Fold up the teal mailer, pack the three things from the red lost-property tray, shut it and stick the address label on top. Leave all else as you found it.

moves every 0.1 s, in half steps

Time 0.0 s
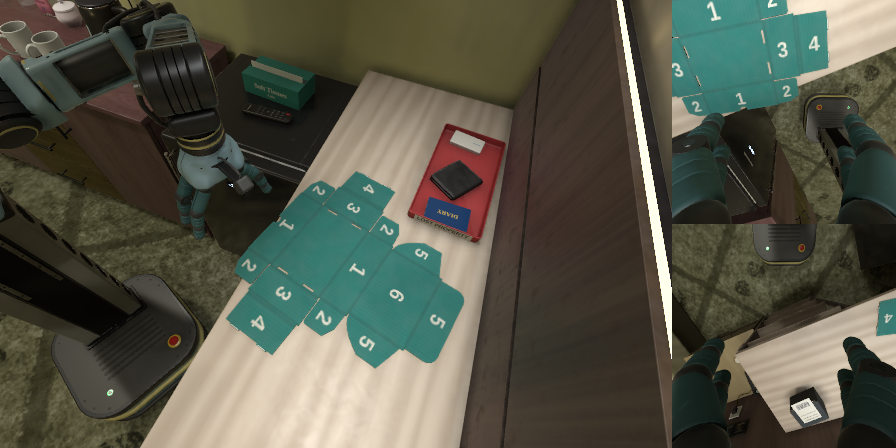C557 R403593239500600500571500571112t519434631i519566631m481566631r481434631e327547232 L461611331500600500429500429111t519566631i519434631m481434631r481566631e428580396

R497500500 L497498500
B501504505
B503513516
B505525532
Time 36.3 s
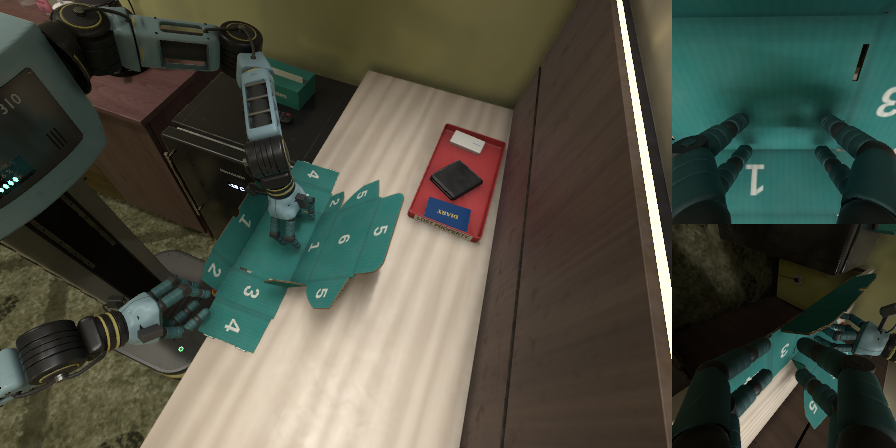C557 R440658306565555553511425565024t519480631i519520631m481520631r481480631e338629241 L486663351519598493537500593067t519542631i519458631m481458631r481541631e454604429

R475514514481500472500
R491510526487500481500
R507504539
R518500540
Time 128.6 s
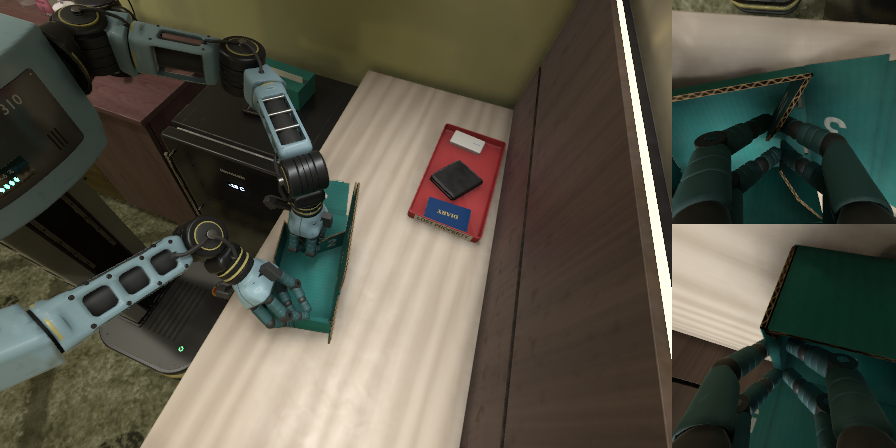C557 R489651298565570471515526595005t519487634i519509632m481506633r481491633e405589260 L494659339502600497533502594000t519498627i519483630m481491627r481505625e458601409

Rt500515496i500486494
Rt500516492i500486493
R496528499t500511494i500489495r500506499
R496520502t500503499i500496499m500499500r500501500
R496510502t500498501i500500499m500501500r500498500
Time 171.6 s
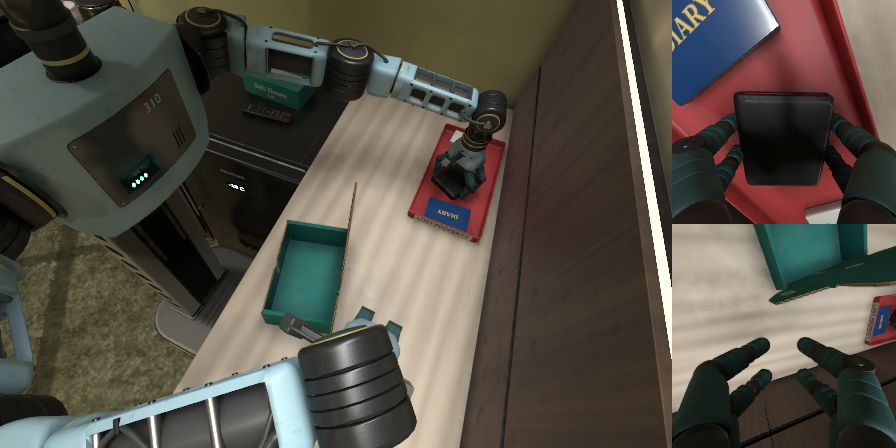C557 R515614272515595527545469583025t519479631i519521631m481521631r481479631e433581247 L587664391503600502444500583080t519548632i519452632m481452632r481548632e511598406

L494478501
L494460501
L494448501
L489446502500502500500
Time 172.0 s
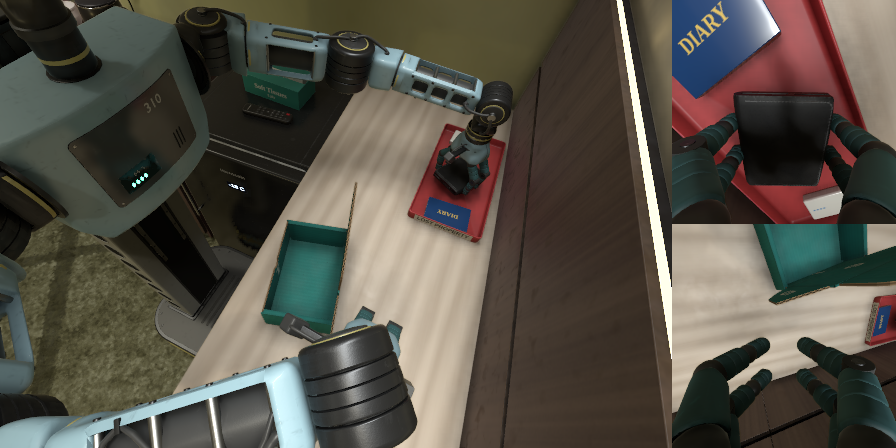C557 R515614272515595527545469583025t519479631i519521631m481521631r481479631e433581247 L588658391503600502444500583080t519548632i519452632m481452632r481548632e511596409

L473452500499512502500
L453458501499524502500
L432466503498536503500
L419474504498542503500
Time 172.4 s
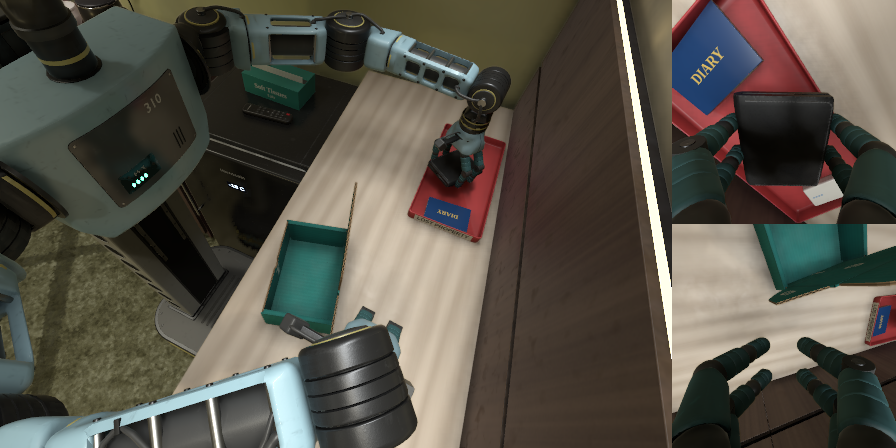C557 R515614272515595527545469583025t519479631i519521631m481521631r481479631e433581247 L582651391503600502454500589080t519548632i519452632m481452632r481548632e510593423

L412480503499546504500
L410484499499548504500
L406484497499548504500
L400484495499548504500
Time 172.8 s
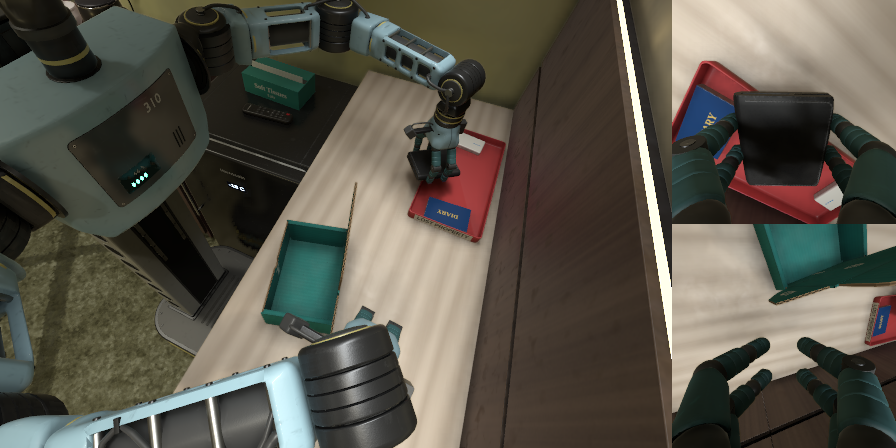C557 R515614272515595527545469583025t519479631i519521631m481521631r481479631e433581247 L565648391502600501484499599080t519548632i519452632m481452632r481548632e505592438

L391482494499546504500
L380482493499546504500
L371480491499546504500
L367480491499544504500
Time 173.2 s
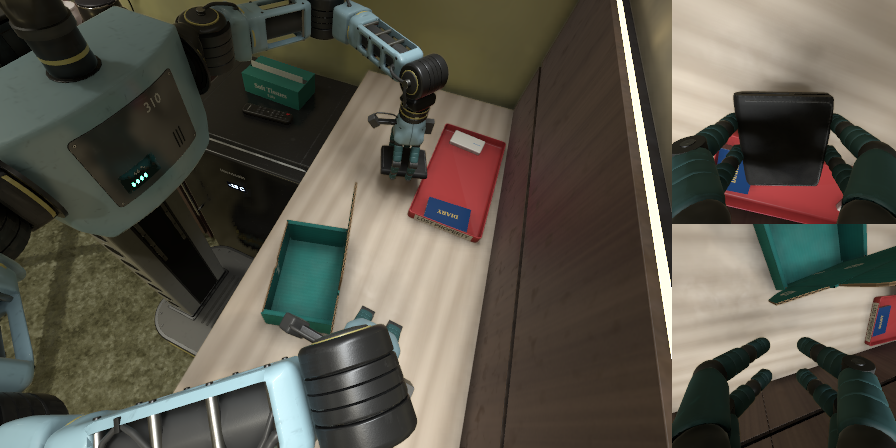C557 R515614273515595527545469583025t519479631i519521631m481521631r481479631e433581247 L547645390501600501508499600080t519548632i519452632m481452632r481548632e498591450

L366480485499540502500
L369482478499536502500
L372484463500530503500e492490511
L376486446499522504500
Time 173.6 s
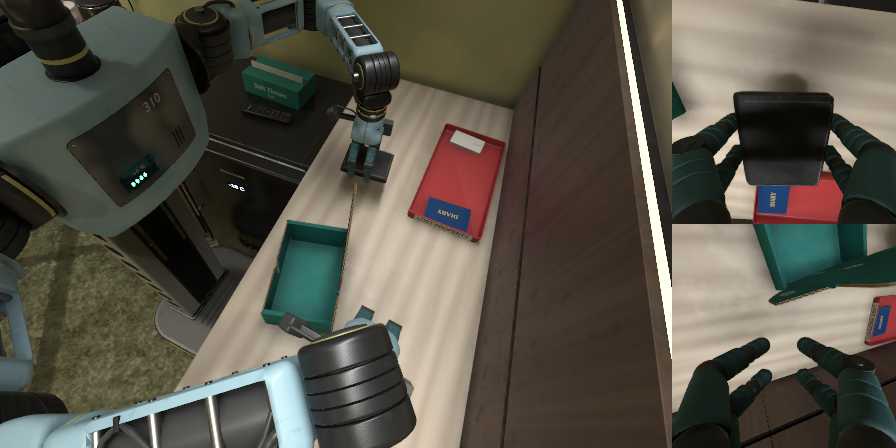C557 R515614273515595527545469583025t519479631i519521631m481521631r481479631e433581247 L522642385502600500531499595080t519548632i519452632m481452632r481548632e492590456

L385488430
L390490419500508503500
L392492413
L400492414
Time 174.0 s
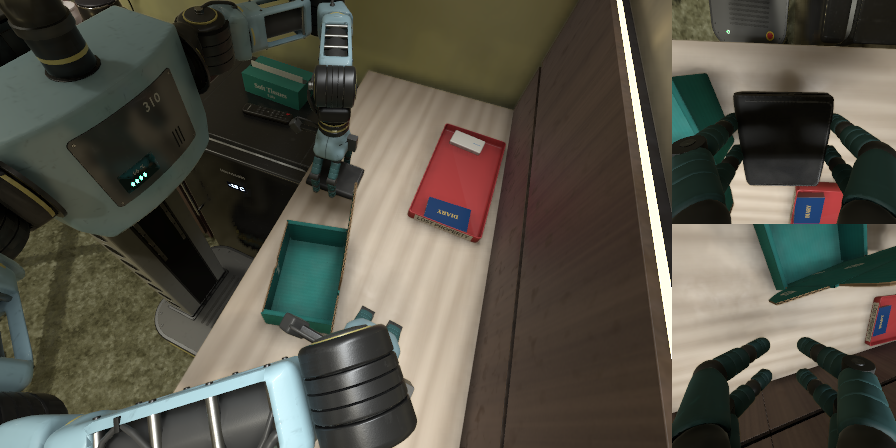C557 R515614272515595527545469583025t519479631i519521631m481521631r481479631e433581247 L503640372501600501536499593080t519548632i519452632m481452632r481548632e498589449

L424494431e544496431
Re503500502 L448496448498502503500e530484448
L463498459498504503500e519428457
L473500469e503372458
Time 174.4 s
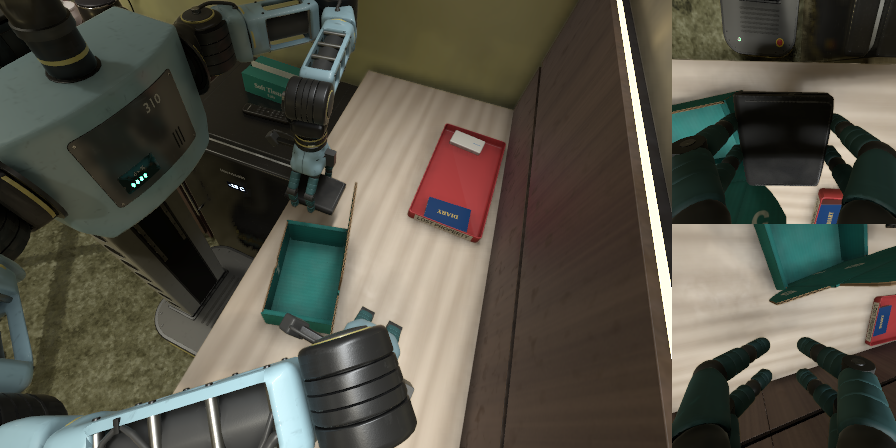C557 R515614272515595527545469583025t519479631i519521631m481521631r481479631e433581247 L494640362500600500537500593080t519548632i519452632m481452632r481548632e505586439

L480500473499500502500e485334452
L487498481500496500500e468334448
L491496481498494499500e466370448
L490498469498494499500e469398434
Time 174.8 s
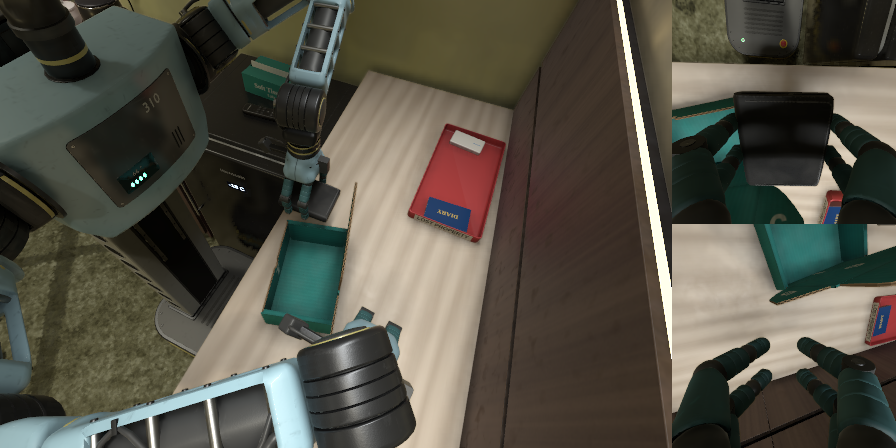C557 R515614272515595527545469583025t519479631i519521631m481521631r481479631e433580247 L491640358500600500536500593080t519548632i519452632m481452632r481548632e501559430

L488502435498494499500e467408391
L489504399500492500500e465418352
L493506375500488500500e463440338
L498510368500484500500e464470347
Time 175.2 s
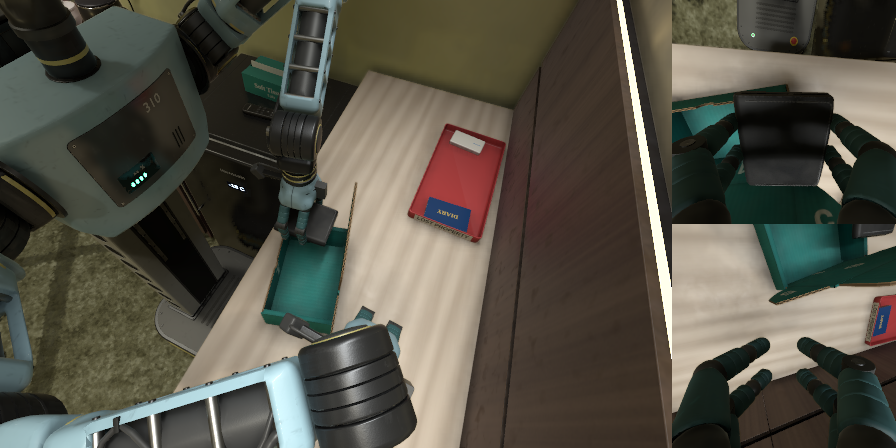C557 R515614272515595527545469583025t519479631i519521631m481521631r481479631e433580247 L490641341500600501530499595080t519548632i519452632m481452632r481548632e495544408

L505512376498480499500e466492365
L508512393497478500500e471506389
L509510418496480499500e478510418
L508508444496486499500e485512445
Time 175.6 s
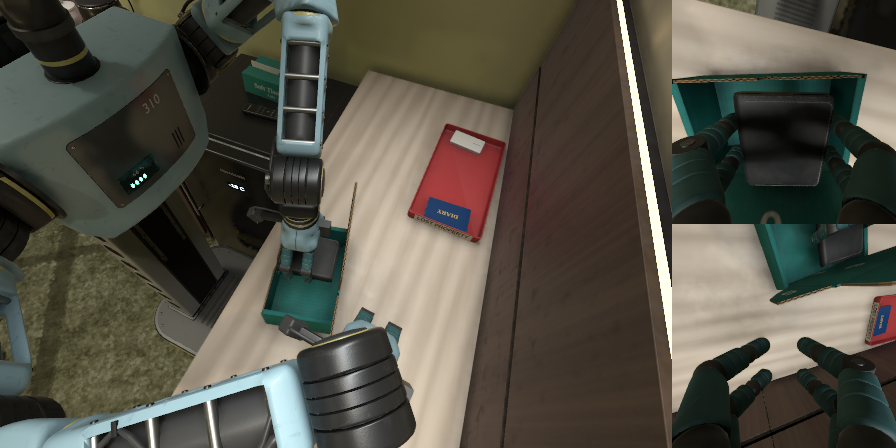C557 R515614272515595527545469583025t519479631i519521631m481521631r481479631e433580247 L492643323500600501518499598080t519548632i519452632m481452632r481548632e490544387

L504504471497492500500e494510471
hold
hold
hold
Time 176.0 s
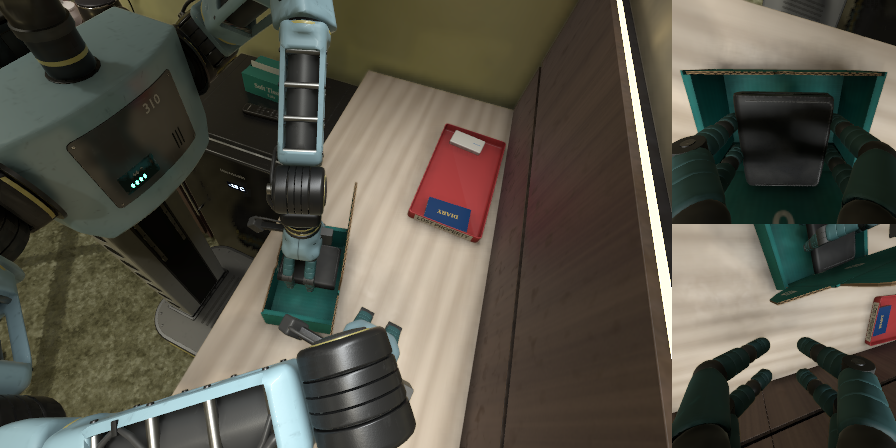C557 R515614272515595527545469583025t519479631i519521631m481521631r481479631e433580247 L493644321500600500516500599080t519548632i519452632m481452632r481548632e489544383

hold
hold
L499498504
hold
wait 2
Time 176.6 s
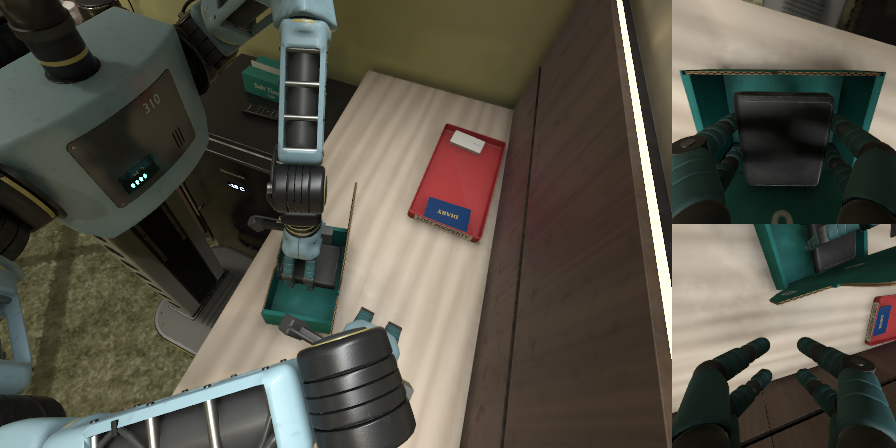C557 R515614272515595527545469583025t519479631i519521631m481521631r481479631e433580247 L493644321500600500516500599080t519548632i519452632m481452632r481548632e489544384

L502512501
L503526500
L502546501
L500558503e500522468
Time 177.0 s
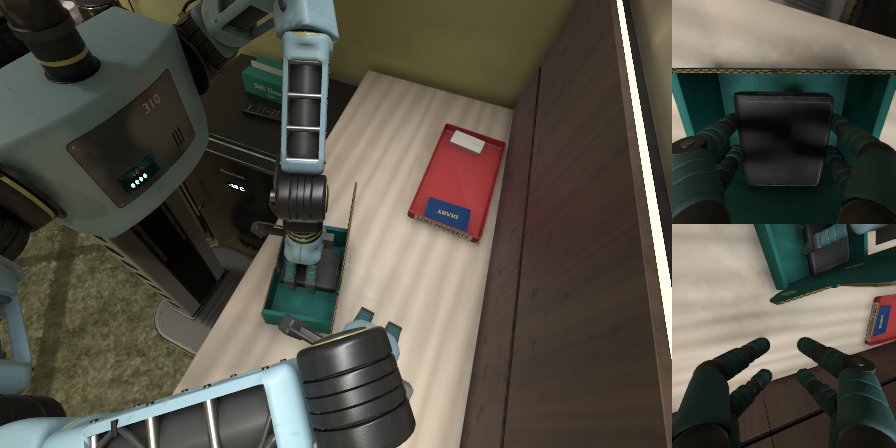C557 R515614272515595527545469583025t519479631i519521631m481521631r481479631e433580247 L493648321500600500516500599080t519548632i519452632m481452632r481548632e490546382

L500566503e498524462
L499564502
L499554502
L498542503
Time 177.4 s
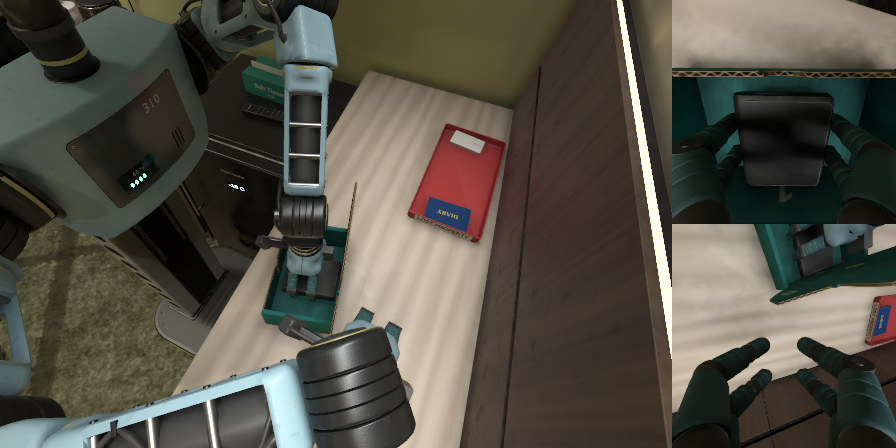C557 R515614272515595527545469583025t519479631i519521631m481521631r481479631e433580247 L493660321500600500516500599080t519548632i519452632m481452632r481548632e489551375

L498530503
L498522503
L499514502
hold
